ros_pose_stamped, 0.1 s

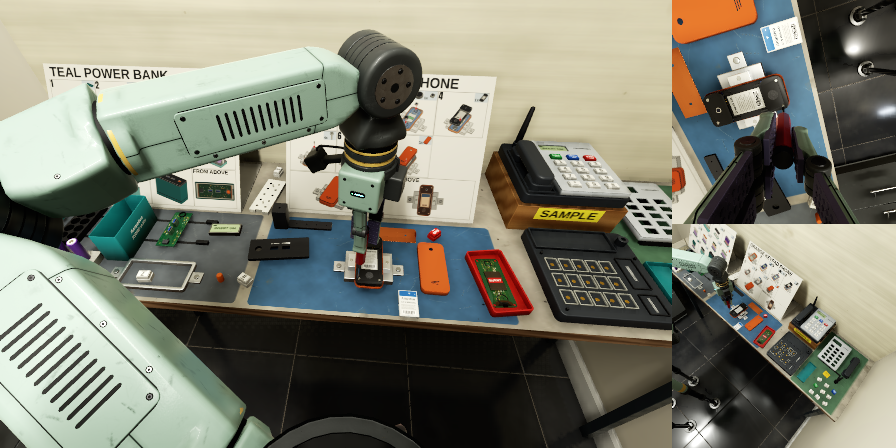R 580 -14 946, 0 0 -100, -95 30 0, 13. Base. Head 4 45. Camera 236 5 1320, 70 5 -71, 6 -100 0
pose: {position: {x: 0.5800, y: -0.0136, z: 0.9456}, orientation: {x: -0.592, y: 0.806, z: -0.001, w: 0.002}}
gripper: {position: 0.0131}
base: {forward: 0.0000, left: 0.0000, turn_left: 0.000}
head: {pan: 0.065, tilt: 0.790}

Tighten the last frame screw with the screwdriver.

pose: {position: {x: 0.5802, y: -0.0140, z: 0.9431}, orientation: {x: -0.592, y: 0.806, z: 0.000, w: 0.001}}
gripper: {position: 0.0000}
base: {forward: 0.0000, left: -0.0002, turn_left: 0.000}
